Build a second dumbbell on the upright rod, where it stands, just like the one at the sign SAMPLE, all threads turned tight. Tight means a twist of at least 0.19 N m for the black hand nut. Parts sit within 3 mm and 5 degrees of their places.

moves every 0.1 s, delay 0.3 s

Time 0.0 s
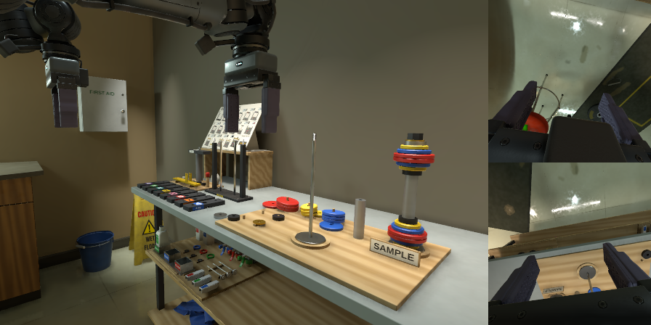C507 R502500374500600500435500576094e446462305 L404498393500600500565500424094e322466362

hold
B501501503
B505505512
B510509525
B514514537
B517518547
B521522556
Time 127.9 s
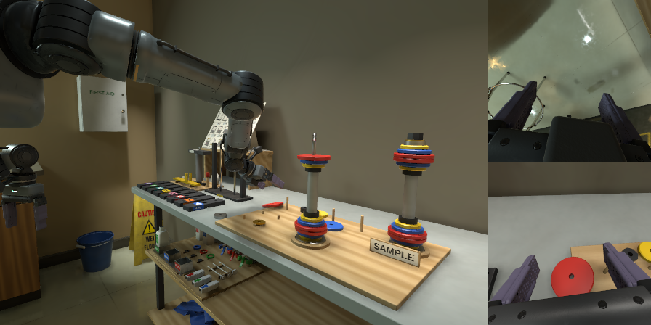C507 R529554512570553547564481426094e498479411 L335574444500600500599500485094e293541367

R500520502495489499500
R502521500496492499500
R502521499498496500500
R502518497
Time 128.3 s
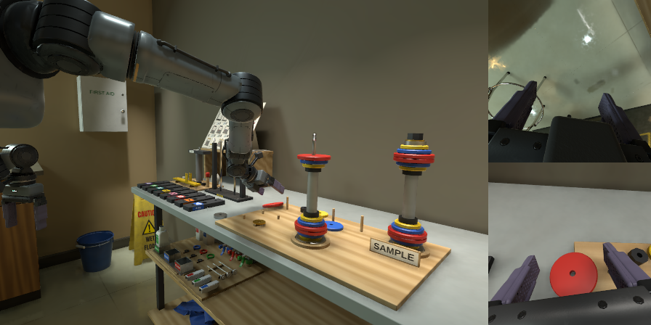C507 R529561513565556551572477434094e498480411 L335574444500600500599500485094e293541367

R502514497
R502508498
hold
hold
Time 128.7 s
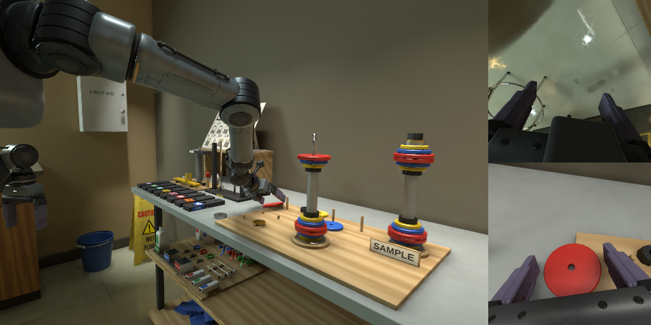C507 R530569513563557553575475439094e496483412 L335574444500600500599500485094e293541367

R500501500500500500460
R500500500500500500460
R500500500499500500460
hold
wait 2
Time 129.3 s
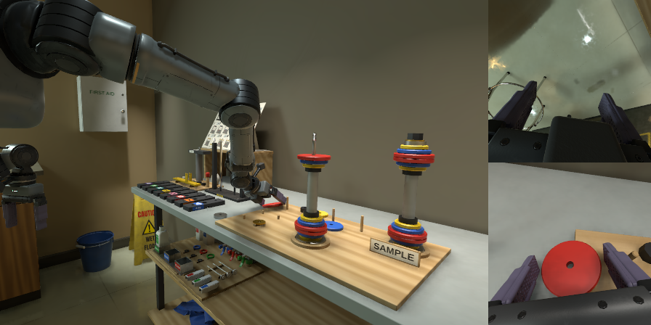C507 R530570512562557553575475439094e496483412 L335574444500600500599500485094e293541367

hold
R500500500500500500460
R499500501501500500490
R499500501501500500490
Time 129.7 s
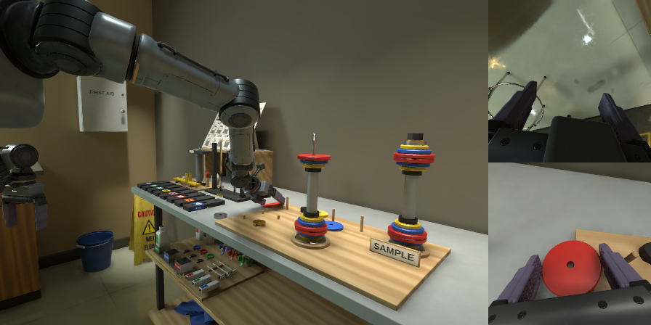C507 R530570512562557553575475439083e496483412 L335574444500600500599500485094e293541367

R500500500500500500490
hold
hold
hold
hold
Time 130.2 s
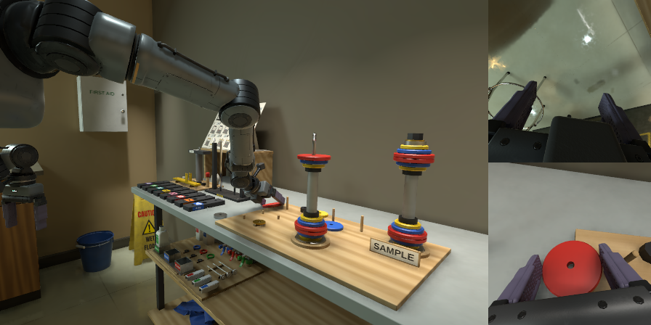C507 R530571512562557554575476439082e496483412 L335574444500600500599500485094e293541367

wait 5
R499486500
R498471500
R498457498
R496449493501501500500e515475482
R496448486502502501500
R497450479503502502500
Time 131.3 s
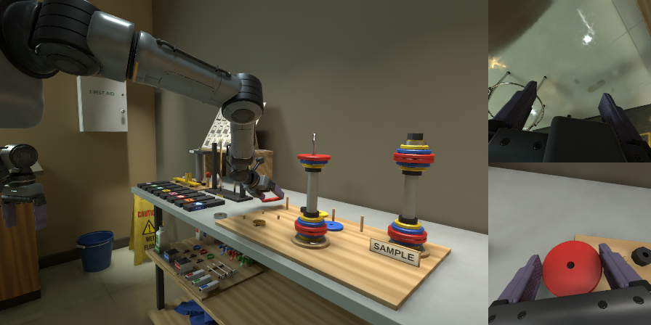C507 R529563512562558553575476439082e498481410 L335574444500600500599500485094e293541367

R501454472503502502500
R504457468503503501500
R507459466504503502500
R509461464504503502500
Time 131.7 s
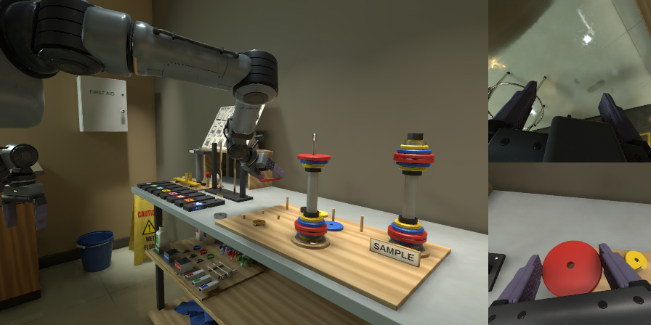C507 R527541504562557554575479437082e505471399 L335574444500600500599500485094e293541367

R511463461504503502500
R511465461504503502500
R512466460503503502500
R513467459503503502500
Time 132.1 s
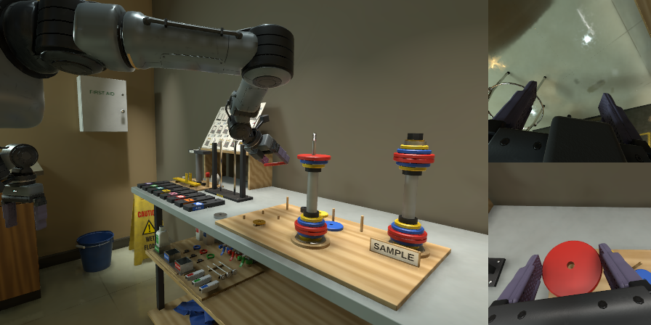C507 R530524488562556554572485433082e510464381 L335574444500600500599500485094e293541367

R514467459504503502500
R514468458504503502500
R513470458504503502500e490500453
R513471457503503502500
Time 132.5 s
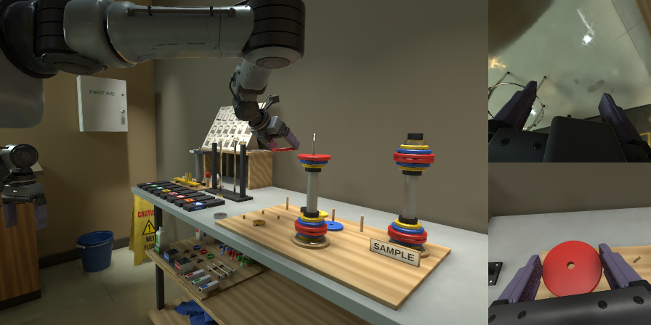C507 R536509468563556554569492428082e510459356 L335574444500600500599500485094e293541367

R512474455503503501500
R511478453503502501500
R510486451502501501500e474505451
R510494451501501501500e471507454
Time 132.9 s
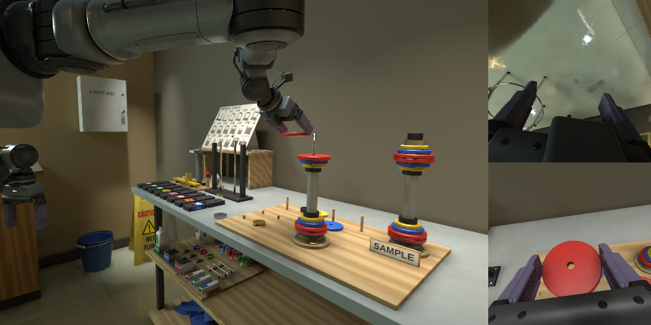C507 R541498452563555554567497426082e506459341 L335574444500600500599500485094e293541367

R509501460501501500500e473507463
R506504472e479507474
R503502485e488502486
Re496500496
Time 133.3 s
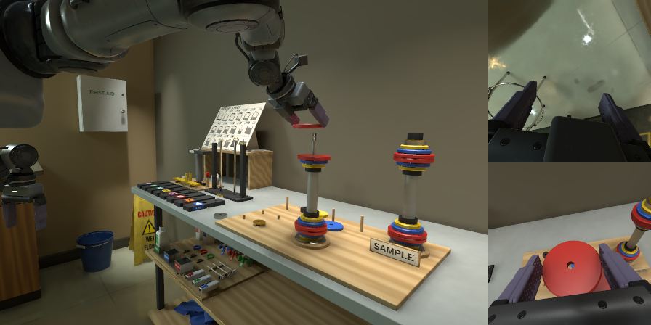C507 R545494430563555554565500424082e495461320 L335574444500600500599500485094e293541367

R501499500
hold
hold
R502500502
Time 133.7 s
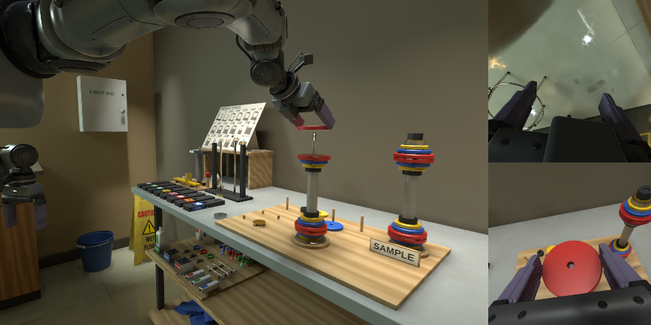C507 R546495425563555554565500424082e489462313 L335574444500600500599500485094e293541367

R503502503501500501500
R503504502
R501508501
R500514500
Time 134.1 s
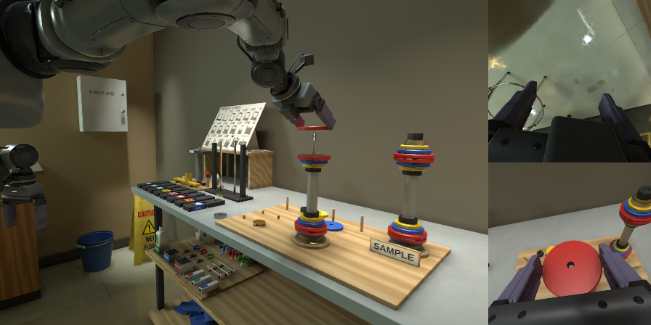C507 R547495425563555555565500424082e490462313 L335574444500600500599500485094e293541367

R500520500
R500523500
R500524499e497506497
R500519499e497506500
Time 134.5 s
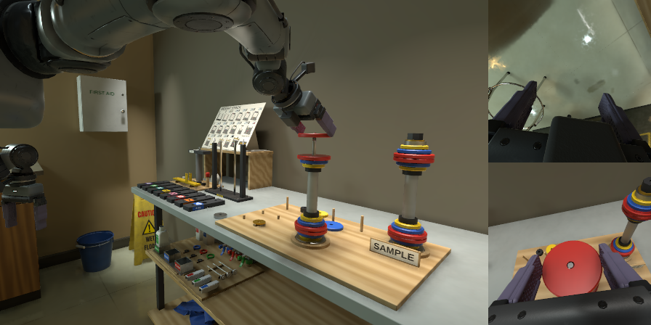C507 R547500426563555555565501424082e490463313 L335574444500600500599500485094e293541367

R500513500500500500511e499503501
R500506500
R500501500
hold
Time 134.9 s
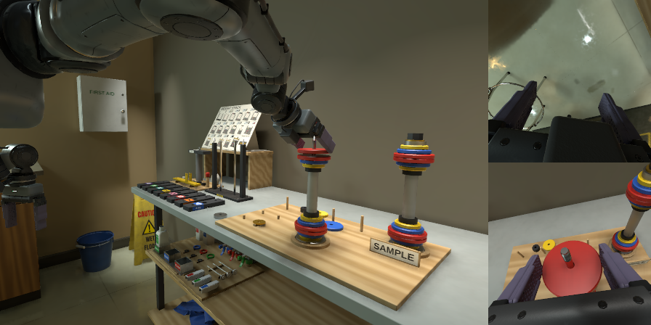C507 R547511426563555555565501424082e489465312 L335574444500600500599500485094e293541367

hold
R500500500
hold
hold
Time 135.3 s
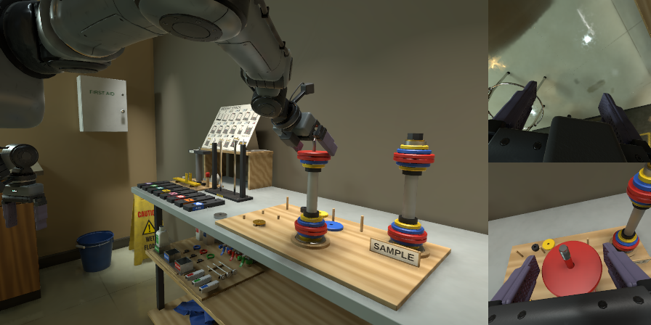C507 R547511426563555555565501424093e489465312 L335574444500600500599500485094e293541367

R508490503
R518480506500499500490
R529475506500496500500
R536475502499494500500e508499507
R539485491499491500500e502501502
R539499483499489500500e498501498 Le500498500
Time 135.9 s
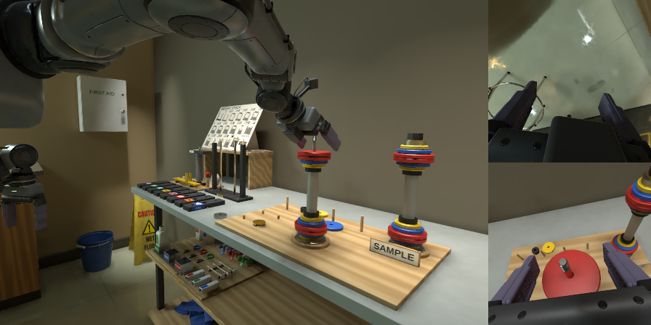C507 R553505427562555556566501425093e491463315 L335574444500600500599500485094e293541367

R533515476499487500500e497502497
R524528475499485500500e498502497
R516538480499484500500e501505501
R509541488498483501500e506505508
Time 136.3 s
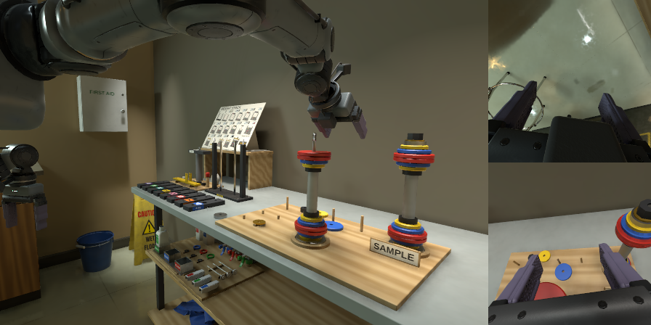C507 R568501424555556562575500434083e492464316 L335574444500600500599500485094e293542367

R503541500498483501500
R500541509499483500500
R497538518499483500500
R494535524498483501500
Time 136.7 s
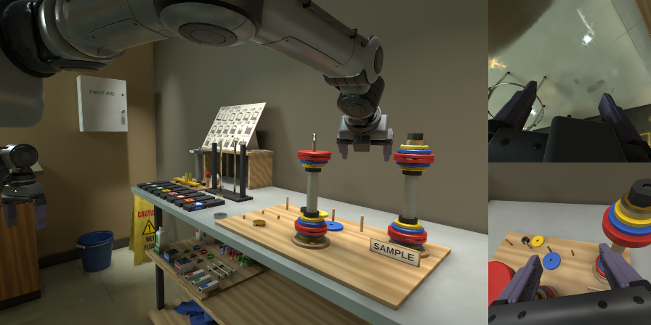C507 R576516416537558572589499454083e492465317 L335574444500600500599500485094e293541367

R493531530498483501500
R493529534498484500500
R492528538498484500500
R492526538499485500500
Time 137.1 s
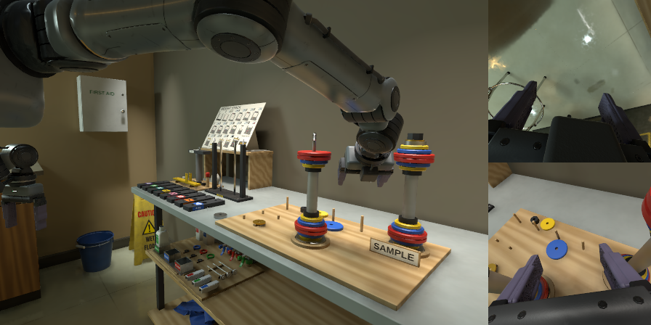C507 R574533423516560578598500480083e501466329 L335574444500600500599500485094e293541367

R495518530499490500500
R497512520499495500500
R499510515499497500500
R499508515500497500500
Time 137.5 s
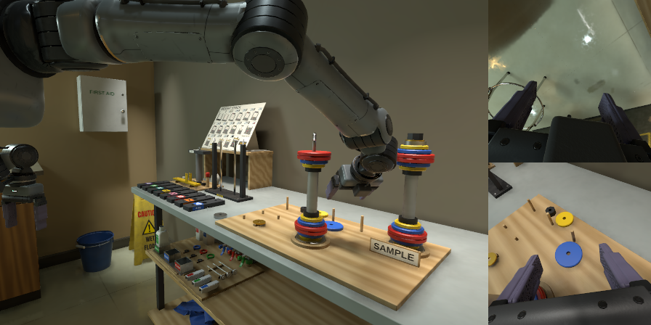C507 R571545439496562579600500505083e509466351 L335574444500600500599500485094e293541367

R497509517500496500500
R495512519500497500500
R496515519
R498512513
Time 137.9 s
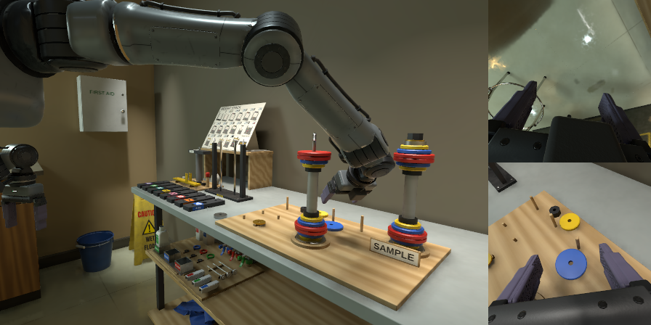C507 R571550447491563577599500512083e511466367 L335574444500600500599500485094e293541367

R500505505
hold
hold
R498510499499499500500
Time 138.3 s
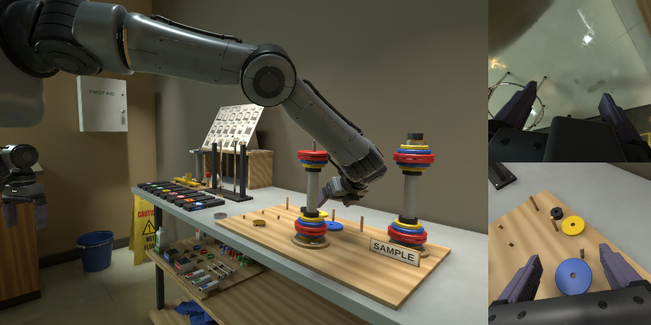C507 R569555455488563577599500515083e510474377 L335574444500600500599500485094e293541367

R497521498497499500500
R496528498497499500500
R498528499497499499500
R499524498
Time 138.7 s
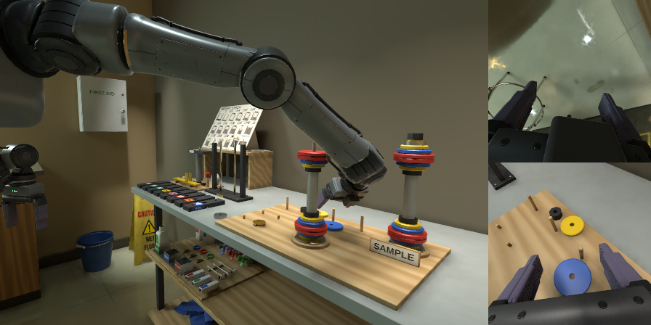C507 R569557454488564576599500515083e509476377 L335574444500600500599500485094e293541367

R500516499
R501509499
hold
R501499501500500500500
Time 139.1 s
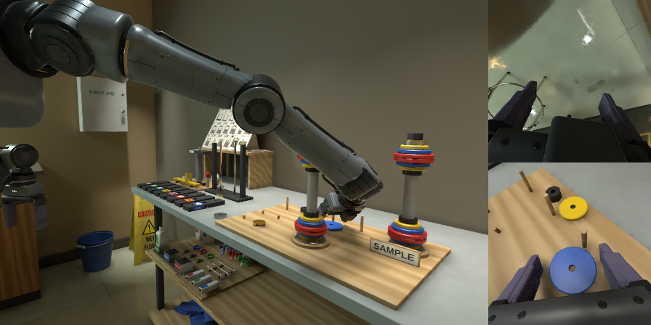C507 R567568454488567573599500517083e506487381 L335574444500600500599500485094e293541367

R501499501500500500460
R500500500500500500460
R500501500500500500460
R500500500
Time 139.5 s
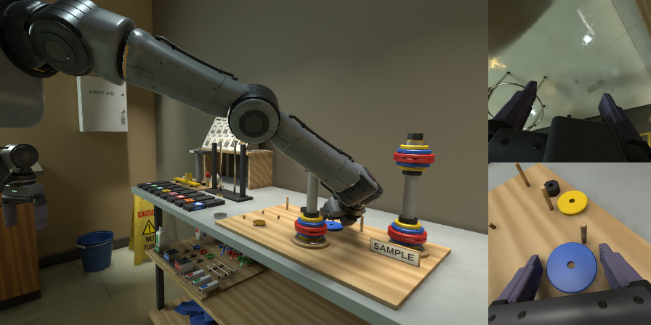C507 R568571453488567573599500517083e504491382 L335574444500600500599500485094e293541367

hold
R500500500500500500460
R500500500500500500490
R500500500500500500490
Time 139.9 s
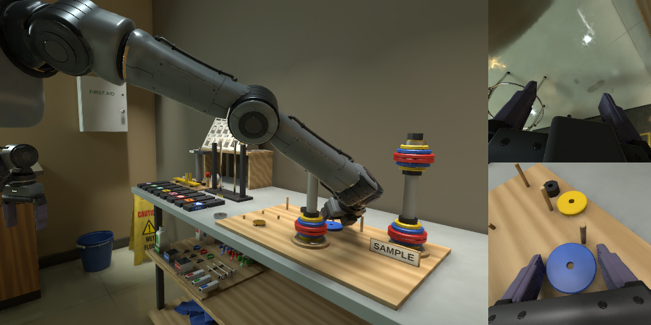C507 R568571454488567573599500517070e504491382 L335574444500600500599500485094e293541367

R500500500500500500490
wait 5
R500487501
R500475501
R503471499
R502472499
R500474499
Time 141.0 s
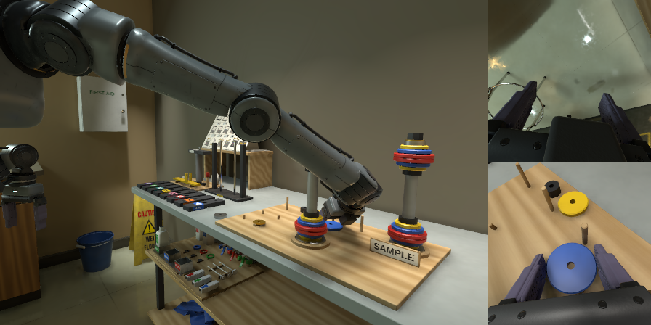C507 R567569454488567573599500517070e505488382 L335574444500600500599500485094e293541367

R503476499500501500500
R506477500e504478485
R506477501
R506475501500501501500
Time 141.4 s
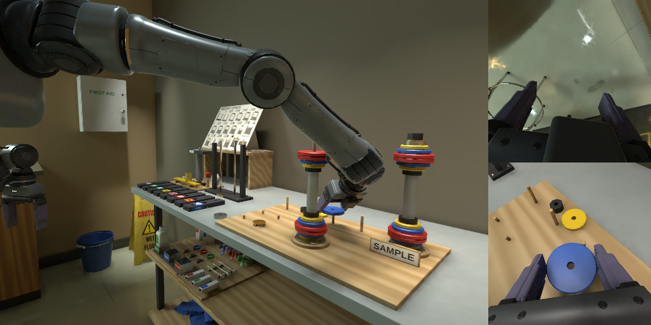C507 R568556454488567573599500516070e510470378 L335574444500600500599500485094e293541367

R510470501500504500500
R513465500500506500500
R513462498500508500500
R511460494500511500500
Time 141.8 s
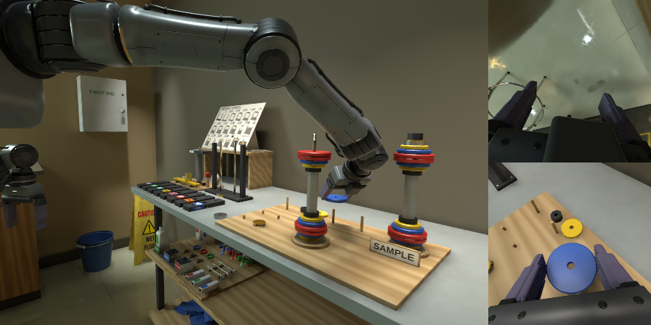C507 R570547453489567574599500514070e511464371 L335574444500600500599500485094e293541367

R507458491500512501500e497504474
R503458487500515501500e495505467
R500457484500518500500
R496460484500518500500
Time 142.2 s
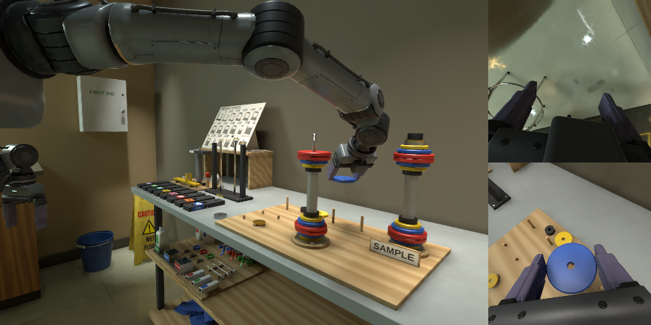C507 R576531452499567574600500501070e511464361 L335574444500600500599500485094e293541367

R492465486500518500500
R490469487501518500500
R488471486501518500500
R486473486501518500500e491512483
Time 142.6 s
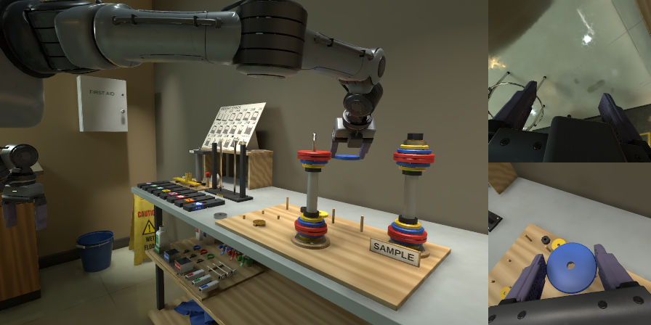C507 R575514446517567572597500477070e507468346 L335574444500600500599500485094e293541367

R483474486500518500500e493511488
R479477485500518500500
R475481484500518500500
R468490482501518500500e493497486
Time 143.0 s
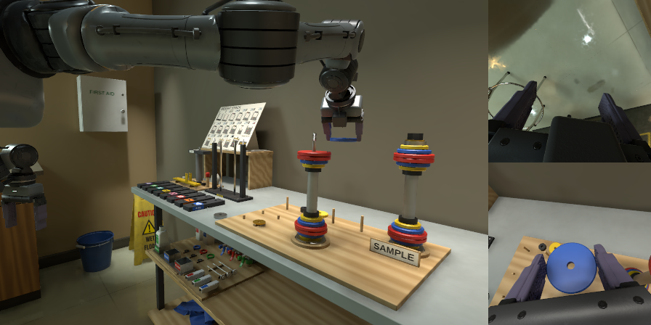C507 R569502439536567565587500452070e503473336 L335574444500600500599500485094e293541367

R464497481501516500500e492489482
R468503483500509501500e492487482
R476505487e491491483
R488503494e494495489
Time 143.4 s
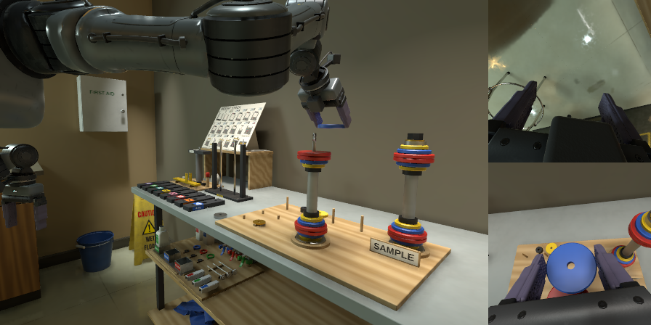C507 R558494431553566553571500430070e500475330 L335574444500600500599500485094e293541367

R497501499
hold
hold
R500501501
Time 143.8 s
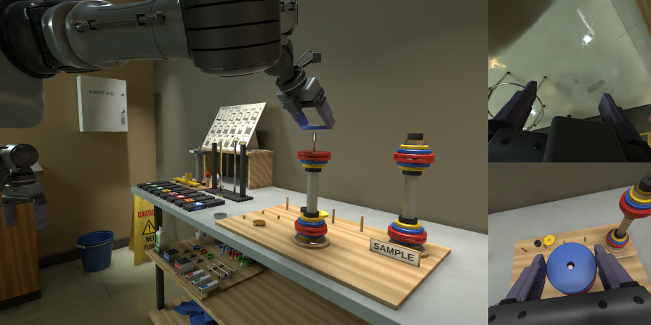C507 R547495425557567548565500424070e496471323 L335574444500600500599500485094e293541367

R500502502e500494499
R500505502e499493497
R500508501e497493495
R500513500e496497493
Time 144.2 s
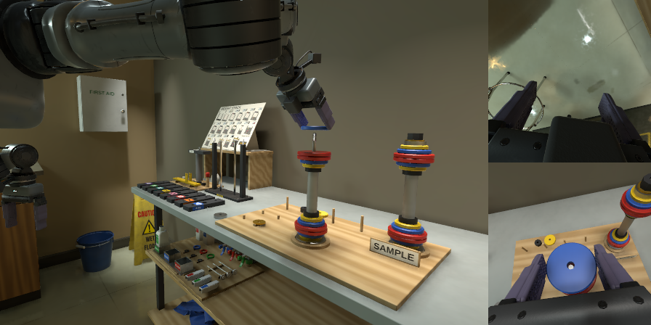C507 R547495425556567549565500424070e496471323 L335574444500600500599500485094e293542367

R500517499e496503495
R500519500
R500518500
R500515500
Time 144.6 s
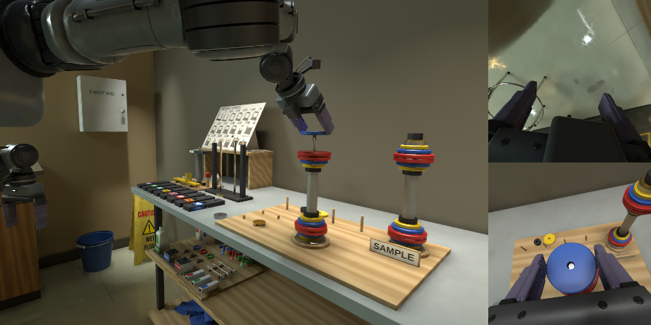C507 R547500426556567548565500424070e496468321 L335574444500600500599500485094e293541367

R500511500500500500512
R500506500
hold
hold
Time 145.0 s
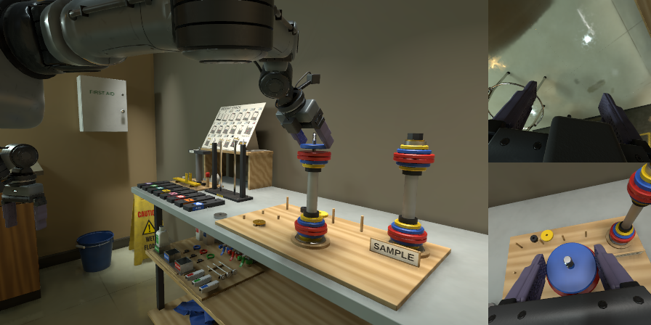C507 R547508426556567549565500424070e494470320 L335574444500600500599500485094e293542367

hold
hold
R506493508500501500500
R512486519500502500488
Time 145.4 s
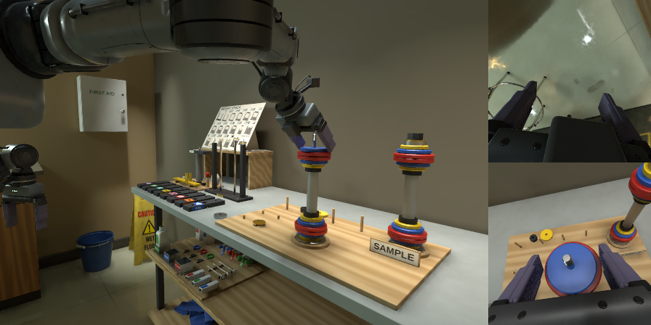C507 R547509426556567549565500424082e494470319 L335574444500600500599500485094e293542367

R516485531499504501500
R517490539499506503500
R516502543499508503500
R514515543498510503500
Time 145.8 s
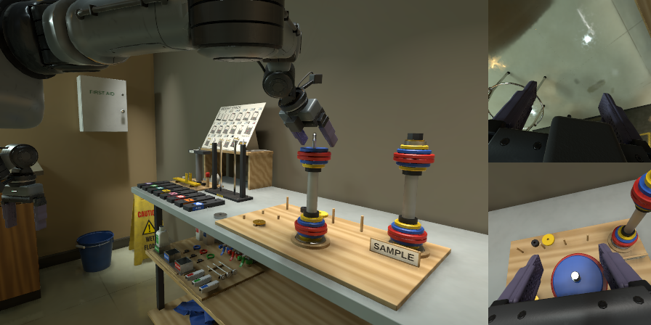C507 R551505431557567547563500423082e497468324 L335574444500600500599500485094e293542367

R512524540498510503500
R512530536498510503500
R511534532498511503500
R511537530498511504500
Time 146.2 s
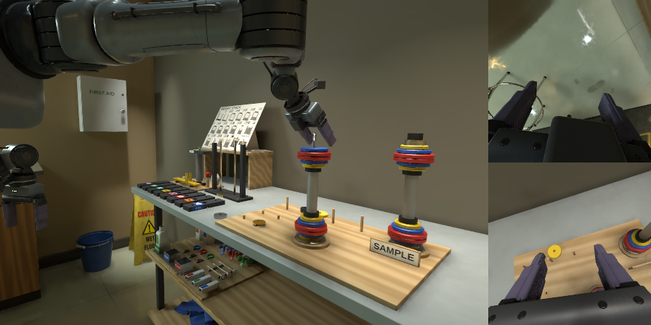C507 R558508450559571538553502415070e508462347 L335574444500600500599500485094e293542367

R511539527498511504500e499499553
R511541525498510503500
R511541524499509502500
R511544522499508503500
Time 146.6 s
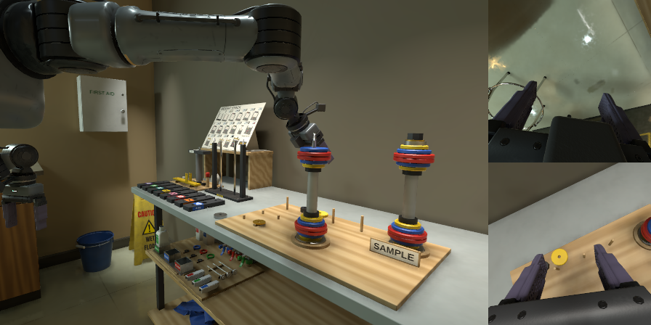C507 R563524465559576526538501408070e511460371 L335574444500600500599500485094e293542367

R510543521499507503500
R510542520499506501500
R508535516
R505525511
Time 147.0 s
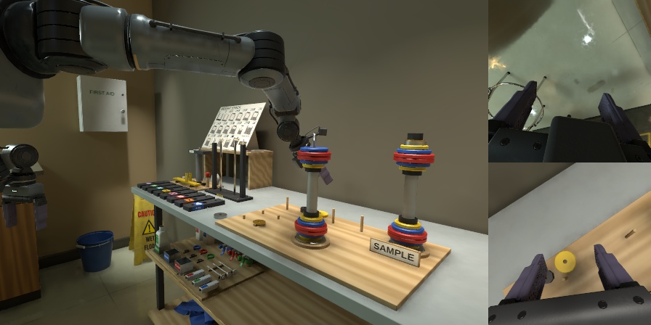C507 R568542475559579516525501403070e508463393 L335574444500600500599500485094e293541367

R504513504500500500500
R502504501
hold
hold
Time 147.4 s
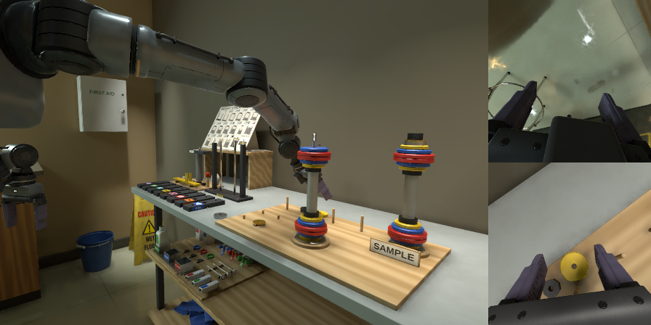C507 R570556482559580513521500402070e500471410 L335574444500600500599500485094e293541367

R500510500
R501521500
R500527500
R500527500
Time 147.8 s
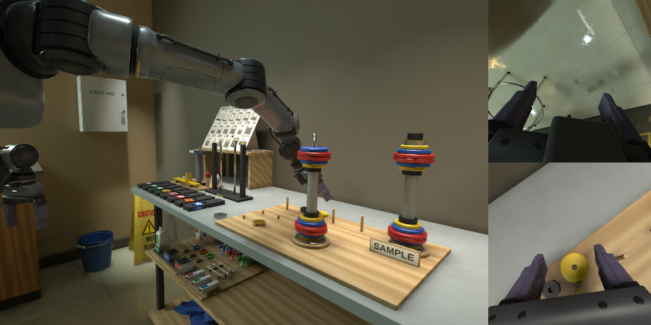C507 R571557482559580513521500402070e500472411 L335574444500600500599500485094e293541367

R500522500
R500516500
R500508500
hold
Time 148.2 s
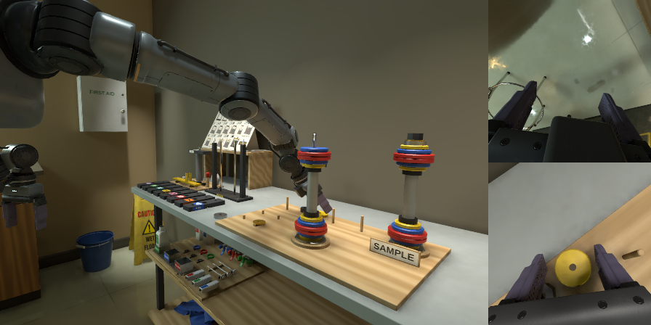C507 R571568482559580513521500402070e496479415 L335574444500600500599500485094e293541367

hold
R500500499500500500460
R500500500500500500460
R500500500500500500460
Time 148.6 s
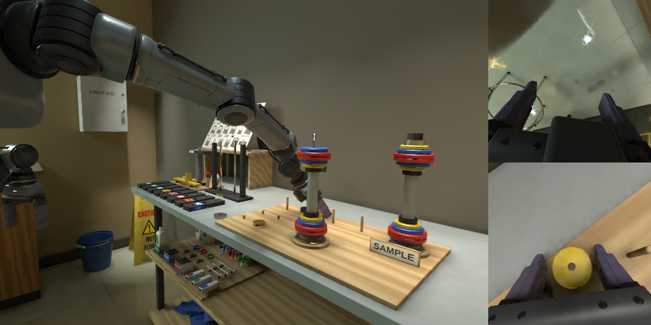C507 R571571482559580513521500402070e494482417 L335574444500600500599500485094e293541367

hold
R500500500500500500460
R500500500500499500490
R500500500500499500490
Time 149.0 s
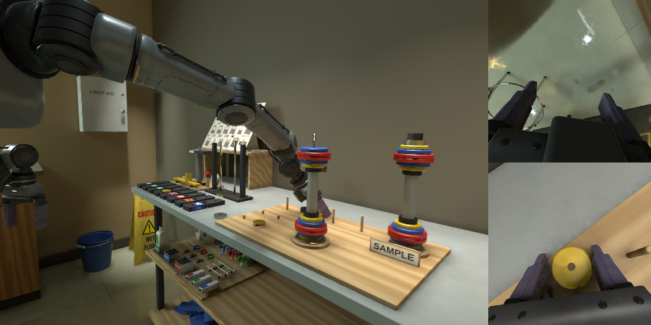C507 R571571482559580513521500402057e494482416 L335574444500600500599500485094e293541367

R500500500500500500490
hold
hold
hold
